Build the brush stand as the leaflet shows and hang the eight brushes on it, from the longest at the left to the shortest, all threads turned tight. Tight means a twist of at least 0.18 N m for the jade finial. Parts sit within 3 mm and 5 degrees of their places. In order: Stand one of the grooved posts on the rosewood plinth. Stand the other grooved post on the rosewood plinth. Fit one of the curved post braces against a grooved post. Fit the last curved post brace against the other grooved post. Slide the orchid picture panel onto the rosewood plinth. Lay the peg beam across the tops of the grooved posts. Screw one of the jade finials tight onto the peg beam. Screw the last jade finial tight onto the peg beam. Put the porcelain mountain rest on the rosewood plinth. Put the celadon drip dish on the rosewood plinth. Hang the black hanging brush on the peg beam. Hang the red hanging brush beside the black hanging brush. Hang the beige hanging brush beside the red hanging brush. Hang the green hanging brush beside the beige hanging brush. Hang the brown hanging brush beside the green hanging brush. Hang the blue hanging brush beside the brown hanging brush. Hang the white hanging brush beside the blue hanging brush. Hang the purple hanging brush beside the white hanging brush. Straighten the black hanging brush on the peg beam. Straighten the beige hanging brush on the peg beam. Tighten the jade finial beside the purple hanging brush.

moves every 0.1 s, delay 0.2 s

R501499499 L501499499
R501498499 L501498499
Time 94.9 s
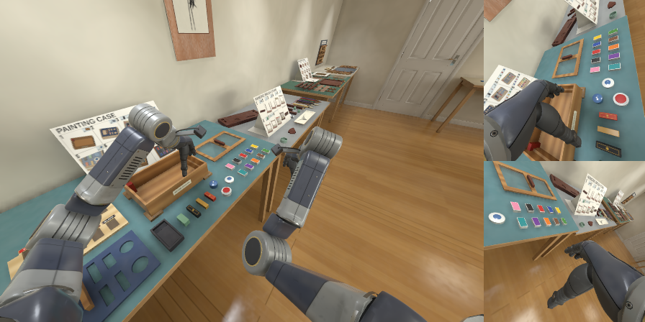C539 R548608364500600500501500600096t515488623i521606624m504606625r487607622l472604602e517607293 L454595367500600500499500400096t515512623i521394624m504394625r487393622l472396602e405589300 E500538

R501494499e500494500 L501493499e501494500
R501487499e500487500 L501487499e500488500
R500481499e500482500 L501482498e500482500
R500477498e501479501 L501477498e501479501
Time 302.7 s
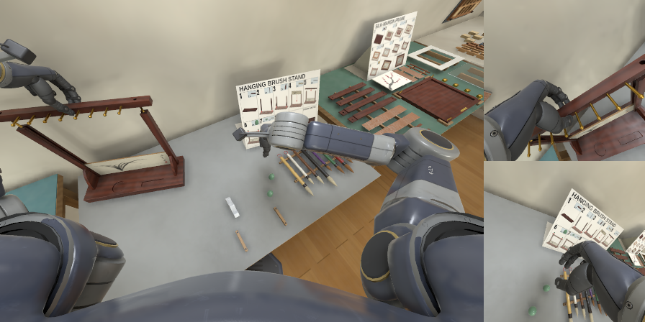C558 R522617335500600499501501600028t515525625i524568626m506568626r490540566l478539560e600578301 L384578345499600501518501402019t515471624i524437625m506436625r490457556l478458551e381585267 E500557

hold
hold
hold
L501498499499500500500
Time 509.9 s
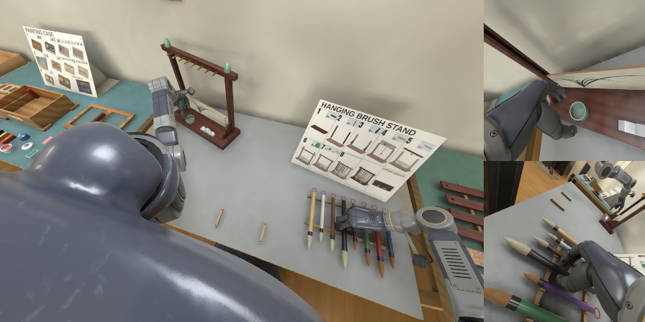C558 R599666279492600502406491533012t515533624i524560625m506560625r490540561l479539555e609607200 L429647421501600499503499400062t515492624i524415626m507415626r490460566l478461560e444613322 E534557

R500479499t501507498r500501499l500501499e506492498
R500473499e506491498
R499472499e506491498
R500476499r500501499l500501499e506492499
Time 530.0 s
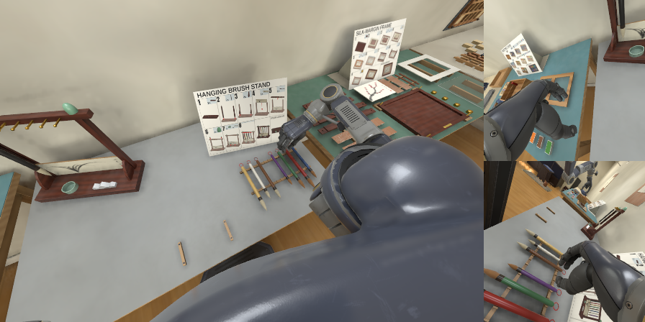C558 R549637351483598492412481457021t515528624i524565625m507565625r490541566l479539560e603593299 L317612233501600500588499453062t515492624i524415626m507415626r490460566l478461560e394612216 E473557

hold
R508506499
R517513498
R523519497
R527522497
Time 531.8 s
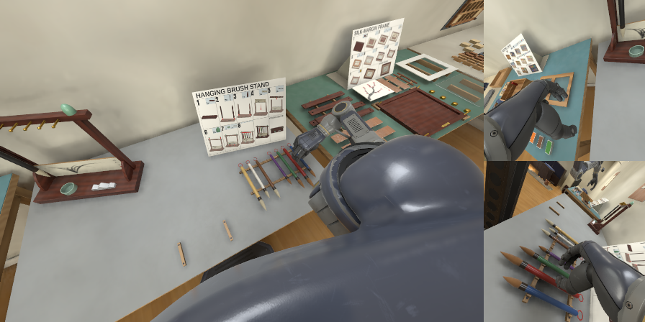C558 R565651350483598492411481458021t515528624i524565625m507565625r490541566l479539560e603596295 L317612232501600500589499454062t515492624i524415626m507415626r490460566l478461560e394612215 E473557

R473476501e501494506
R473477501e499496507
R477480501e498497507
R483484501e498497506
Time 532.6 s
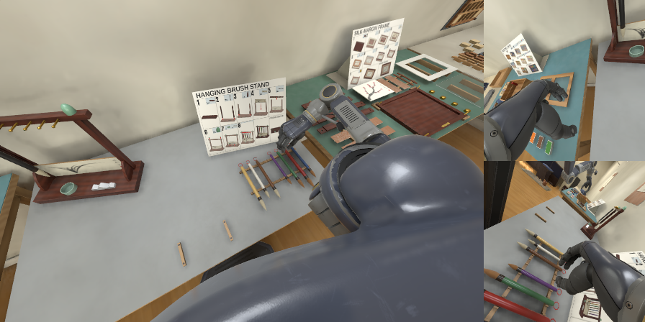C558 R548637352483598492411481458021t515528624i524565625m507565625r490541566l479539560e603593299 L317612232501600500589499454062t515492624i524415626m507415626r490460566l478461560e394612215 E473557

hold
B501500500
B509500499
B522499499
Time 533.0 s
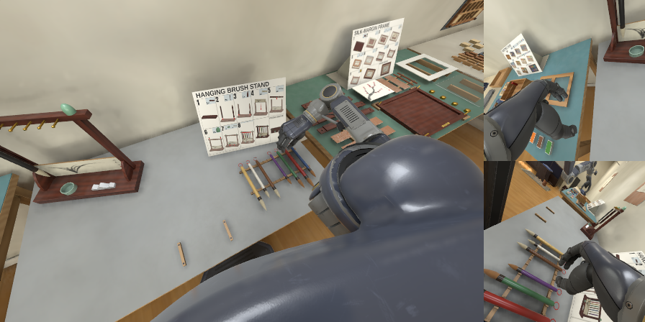C558 R548637352483598492411481458021t515528624i524565625m507565625r490541566l479539560e603593299 L317612232501600500589499454062t515492624i524415626m507415626r490460566l478461560e394612216 E473557

B533498498
B536498498
B530498498
B516499499
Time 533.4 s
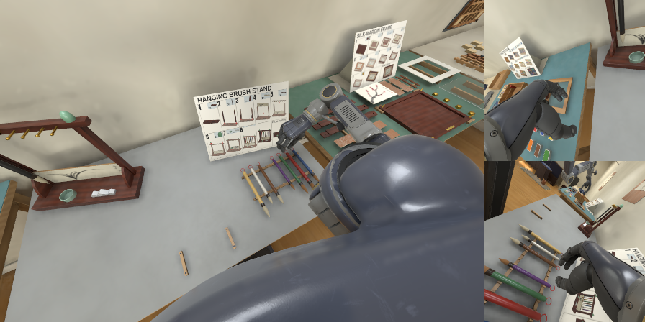C558 R548637352483598492411481458021t515528624i524565625m507565625r490541566l479539560e603593298 L317612233501600500589499454062t515492624i524415626m507415626r490460566l478461560e395612214 E473557

hold
hold
hold
hold
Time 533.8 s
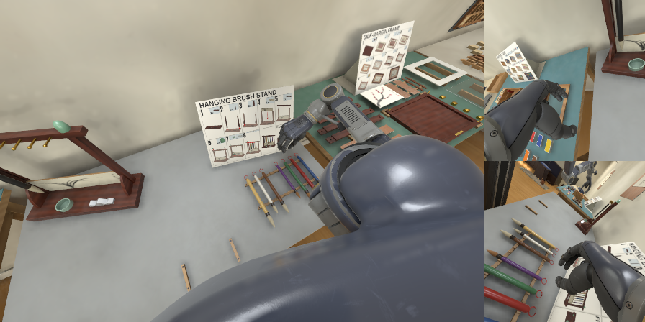C558 R549637351483598492411481458021t515528624i524565625m507565625r490541566l479539560e603593297 L318611231501600500589499454062t515492624i524415626m507415626r490460566l478461560e394612214 E473557

hold
hold
hold
hold
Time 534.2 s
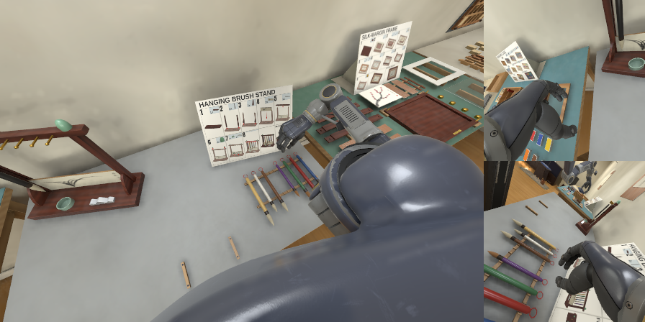C558 R548637351483598492411481458021t515528624i524565625m507565625r490541566l479539560e603593298 L317612232501600499589499454062t515492624i524415626m507415626r490460566l478461560e394612215 E473557

hold
hold
E511500
E536500
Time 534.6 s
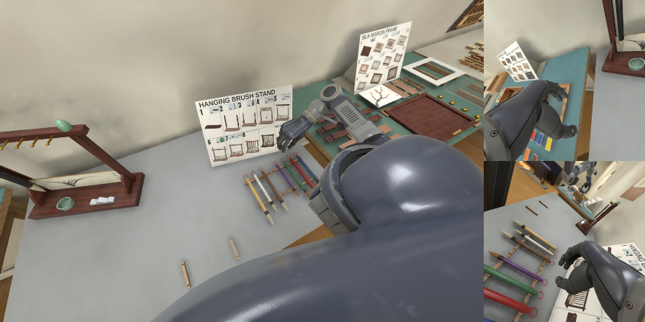C558 R549637352483598492411481458021t515528624i524565625m507565625r490541566l479539560e603593299 L317612232501600500589499454062t515492624i524415626m507415626r490460566l478461560e394612216 E473557

E570500
E602500
E624500
E631500
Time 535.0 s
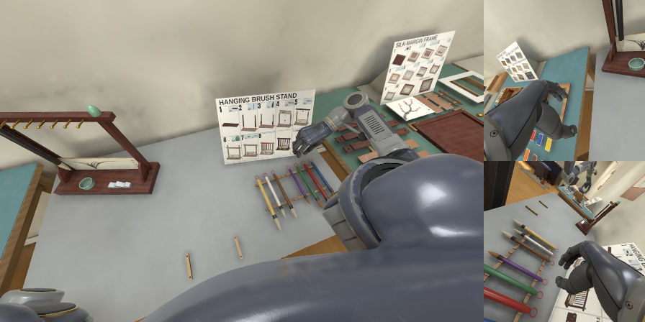C558 R569637341482598495405481474021t515528624i524565625m507565625r490541566l479539560e613593279 L320612266501600500579499438062t515492624i524415626m507415626r490460566l478461560e393612235 E483557

E622500
E598500
E562500
hold
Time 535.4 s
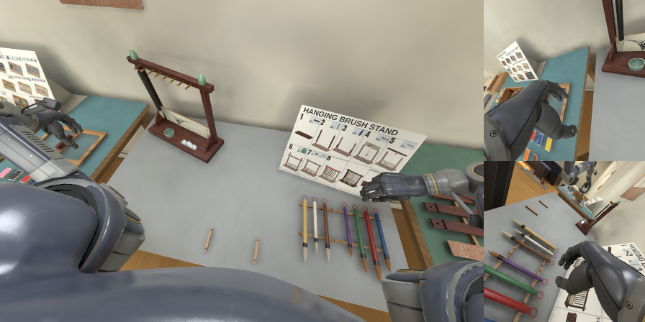C558 R615637290482598505406481527021t515528624i524565625m507565625r490541566l479539560e620593214 L363612355501600499535499406062t515492624i524415626m507415626r490460566l478461560e409612291 E515557

hold
hold
hold
hold
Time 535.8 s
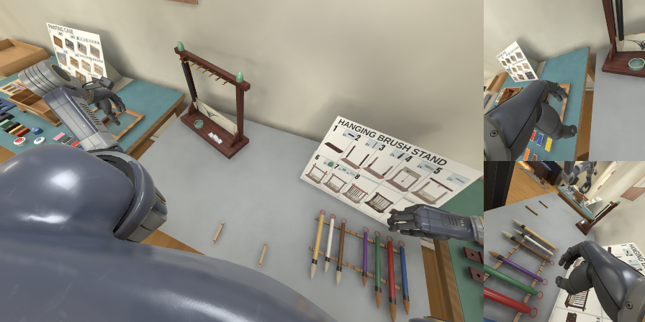C558 R622637271483598508411481542021t515528624i524565625m507565625r490541566l479539560e616593196 L384612375500600499520499402062t515492624i524415626m507415626r490460566l478461560e419612305 E524557

hold
L502500502502499496500t500498500i500502500m500503500
L505501505504498492500t500489500i500510500m500511500
L508501507505498489500t500488500i500511500m500513500
L510502508506497486500t500489500i500512500m500513500
L510502509506497484500t500490500i500508500m500506500
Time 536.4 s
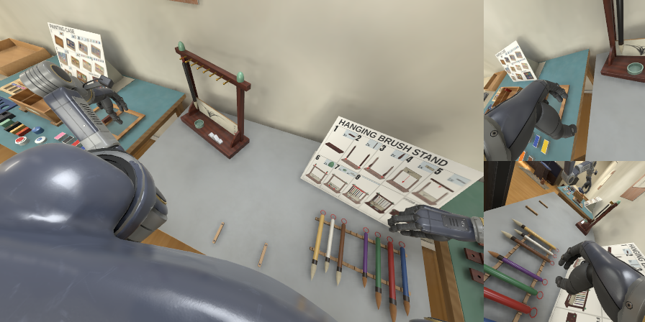C558 R623637271483598508411481542021t515528624i524565625m507565625r490541566l479539560e616593196 L385612376506600502522500402055t515488625i524419626m507419626r490460566l478461560e420612305 E524557

L510503509506497484500t500492500i499507500m500506500
L510503509507497485500t500497500i499505500
L510503508507496484500t500499499i500503499m500502499
L510503508507496484500t501494499i500504499m500504499r500499499l501500499
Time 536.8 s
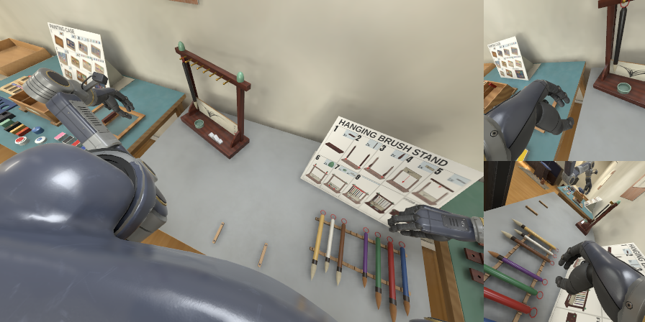C558 R623637271483598508411481542021t515528624i524565625m507565625r490541566l479539560e616593196 L391613381528595511526503403028t515475625i524431626m507431626r490460566l478461560e422613306 E524557

L510503507507497484500t500498500i500501500m500501500r500499500l501500500
L510503507507497484500i500499500
L510504507507497484500
L511504508507496484500
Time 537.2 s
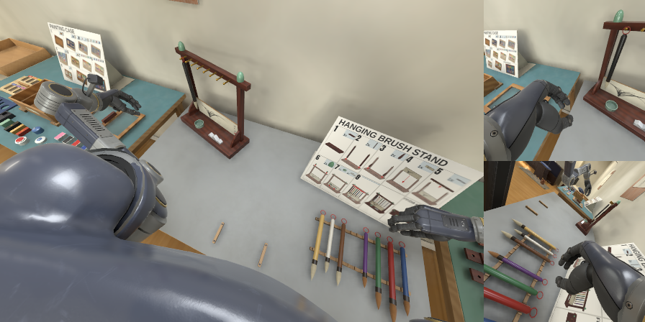C558 R623637271483598508411481542021t515528624i524565625m507565625r490541566l479539560e616593196 L397614386552582523533506406020t515471624i524436625m507435625r490459566l479461559e427616306 E524557

L511504509507496484500r500501500
L512504510507497484500
L512504511507497485500
L513505513506497485500
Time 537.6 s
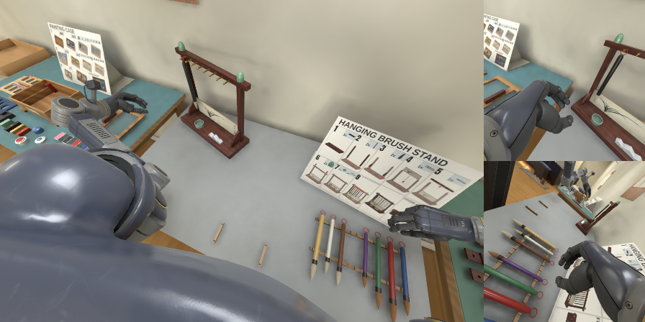C558 R623637271483598508411481542021t515528624i524565625m507565625r490541566l479539560e616593196 L402615389567567533539506408022t515472624i524434625m507435626r490460566l479461560e431618306 E524557

L514505516506496484500
L517505521507496484500
L519504526507497484500
L522504530507497484500
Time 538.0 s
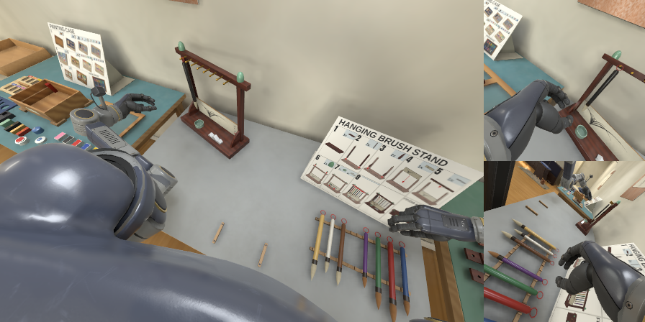C558 R623637271483598508411481542021t515528624i524565625m507565625r490541566l479539560e616593196 L408617396579546542544505411022t515472624i524434625m507435626r490460566l479461560e436621306 E524557

L523505533507496484500
L523505534506496485500
L522504533506497486500
L519503528506497488500
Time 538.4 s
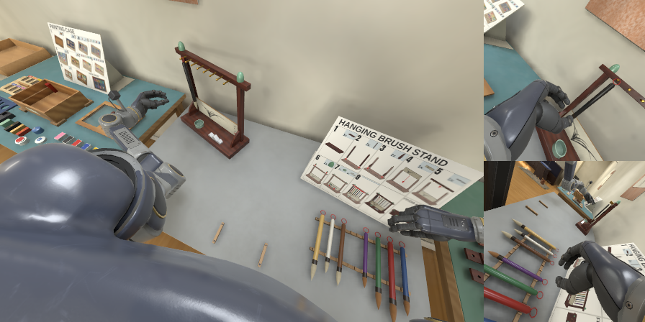C558 R623637271483598508411481542021t515528624i524565625m507565625r490541566l479539560e616593196 L418618409585521549550502413022t515472624i524434625m507435626r490460566l479461560e442621308 E524557

L515503522504497490500
L508501512502498495500
hold
hold
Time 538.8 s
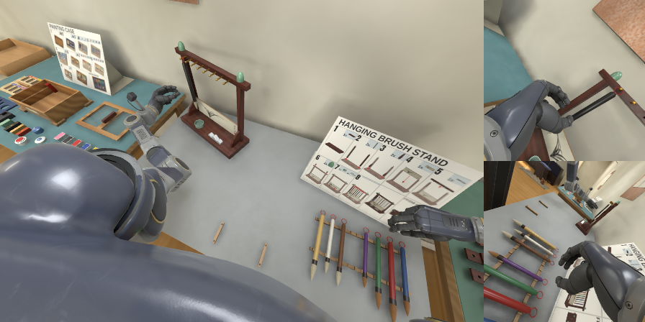C558 R622637271483598508411481542021t515528624i524565625m507565625r490541566l479539560e616593196 L427619422585501553553499415022t515472624i524434625m507435626r490460566l479461560e446618313 E524557

hold
hold
hold
hold
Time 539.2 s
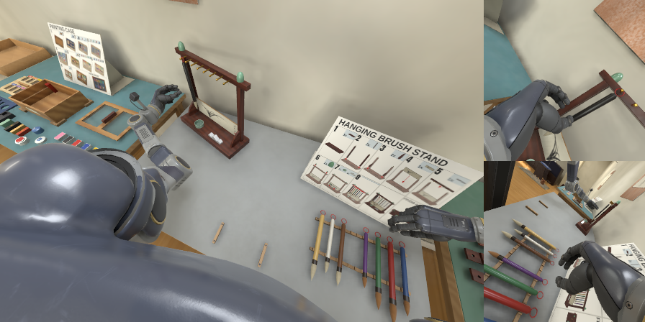C558 R622637271483598508411481542021t515528624i524565625m507565625r490541566l479539560e616593196 L427619423584500554554499416022t515472624i524434625m507435626r490460566l479461560e447618313 E524557

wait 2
L505499502501499500500
L511499505501497500500
L516499507501496500500
L517499508501497500500
L515499508500498500500
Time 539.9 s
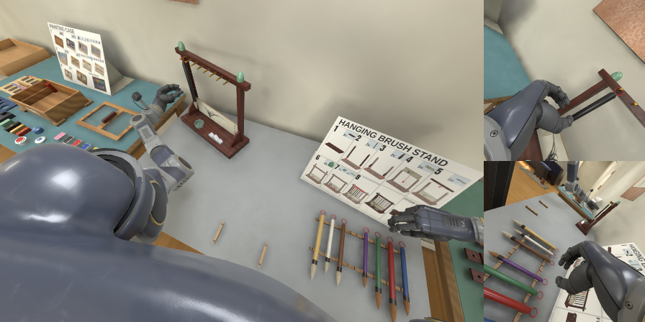C558 R622637271483598508411481542021t515528624i524565625m507565625r490541566l479539560e616593196 L430619425583500555555500417022t515472624i524434625m507435626r490460566l479461560e449619313 E524557

L512500507
L510499506500499500500
L509499506
L507499505
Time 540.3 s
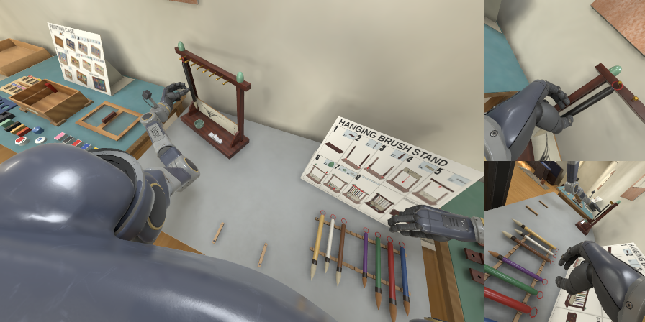C558 R622637271483598508411481542021t515528624i524565625m507565625r490541566l479539560e616593196 L437619429581500558558500419022t515472624i524434625m507435626r490460566l479461560e453619313 E524557

L506499504t500496500i500503500m500505500
Lt500495500i500504500m500506500
L500499500t500495500i500504500m500506500
Lt500498500i500504500m500506499
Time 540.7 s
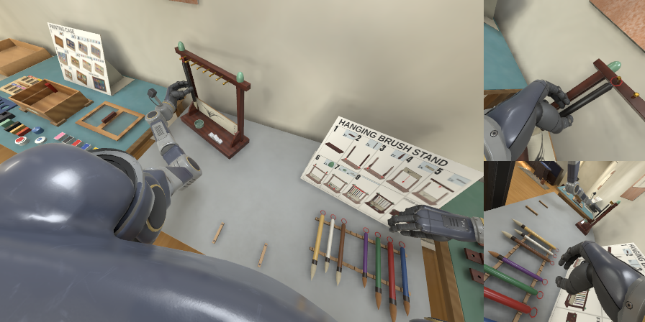C558 R622637271483598508411481542021t515528624i524565625m507565625r490541566l479539560e616593196 L440619431581500559559500419018t515470624i524436625m507438626r490460566l479461560e454619314 E524557

Lt500501500i500504500m500501499
Li500504500
Li500505500
Lt500495499i500501500m499502500
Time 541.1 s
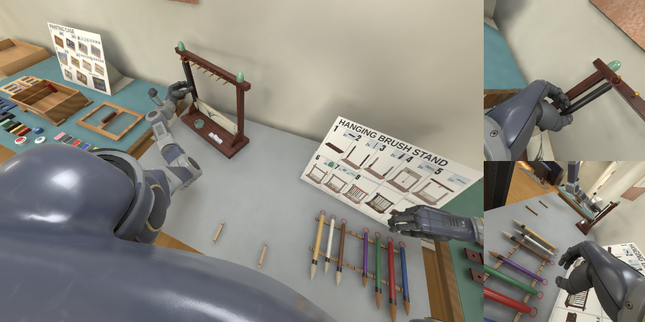C558 R622637271483598508411481542021t515528624i524565625m507565625r490541566l479539560e616593196 L440619431581500559559500419014t515469625i524440625m507441626r490460566l479461560e454619314 E524557

Lt501490498i499502499m499504499r500499498l500500498
Lt501489497r500500497l500500497
L500499499501500500500i499504498m500504498r500500497
Lm500505498r500500497l501500497
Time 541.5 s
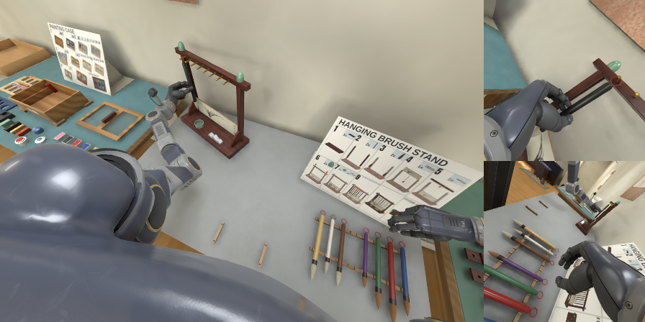C558 R622637271483598508411481542021t515528624i524565625m507565625r490541566l479539560e616593196 L440619431581500559559500419012t515469625i524441626m506441625r490460566l479461559e454619314 E524557

Lt500493498r500500497
Lr500500497l500499498
hold
L499498499r500499498l500499498
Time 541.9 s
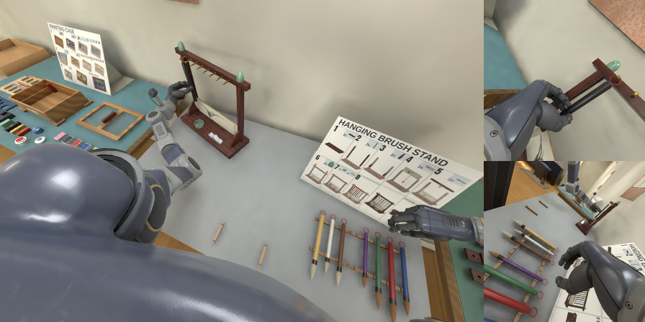C558 R622637271483598508411481542021t515528624i524565625m507565625r490541566l479539560e616593196 L440619431581499559559501419011t515468624i524441625m506442625r490460561l479461555e454619314 E524557

L499496499
L499496499499499501500
L500497498498497502500t500492498r499499499l500499499
L500499498498497502500
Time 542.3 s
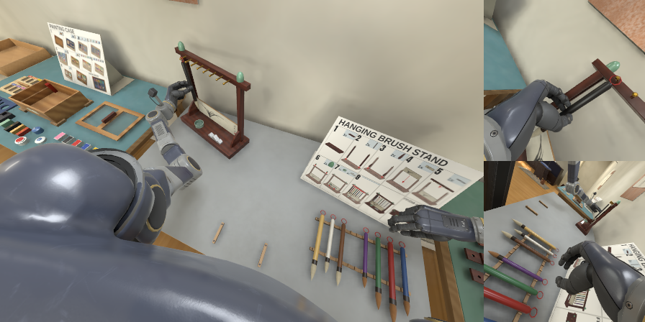C558 R622637271483598508411481542021t515528624i524565625m507565625r490541566l479539560e616593196 L440618431581499559559501419011t515468624i524441625m506442625r490459559l479460553e454619314 E524557

L500501499499498502500
L499502499
L499503499
hold
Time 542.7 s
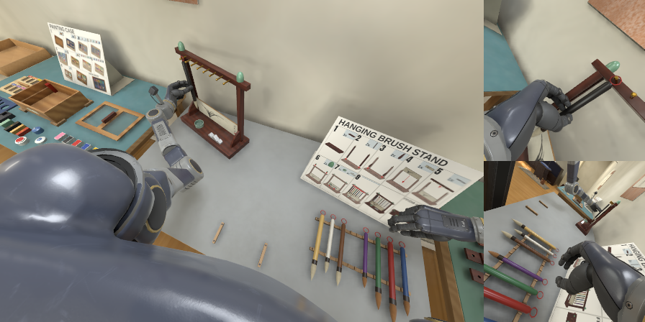C558 R622637271483598508411481542021t515528624i524565625m507565625r490541566l479539560e616593196 L440618431579503562562501421011t515468624i524441625m506442625r490459558l478459552e456620312 E524557

hold
hold
hold
hold
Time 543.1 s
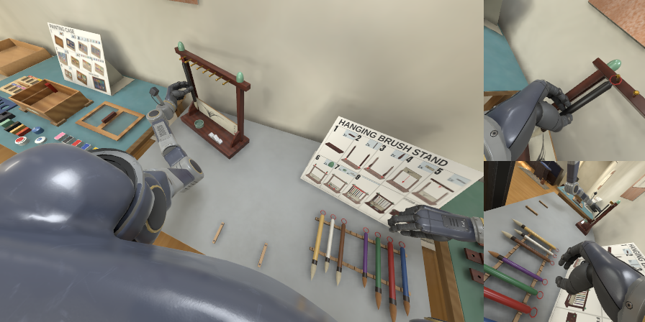C558 R622637271483598508411481542021t515528624i524565625m507565625r490541566l479539560e616593196 L440619431579503562562501421011t515468624i524441625m506442625r490459558l478459552e456620312 E524557

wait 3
E486500
E460500
E431500
E416500
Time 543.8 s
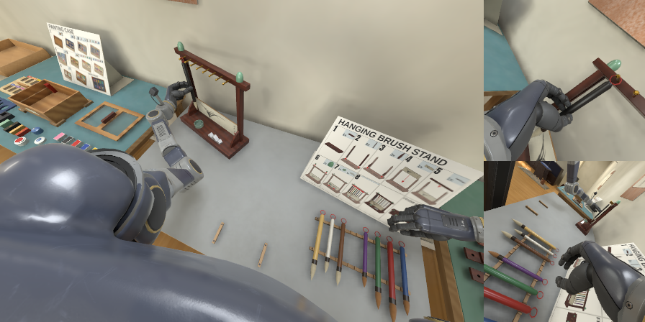C558 R621637275483598507410481539021t515528624i524565625m507565625r490541566l479539560e617593199 L434619429577503564564501423011t515468624i524441625m506442625r490459558l478459552e453620311 E522557

E423500
E449500
hold
hold
